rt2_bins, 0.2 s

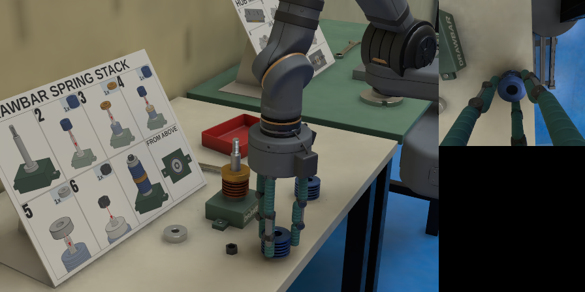R 317 284 31, 0 0 -100, -80 -59 0, 48. Camera -71 1151 631, 45 -79 -41, -87 -50 0

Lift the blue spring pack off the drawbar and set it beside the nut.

0 128 128 123 128 128 128 177
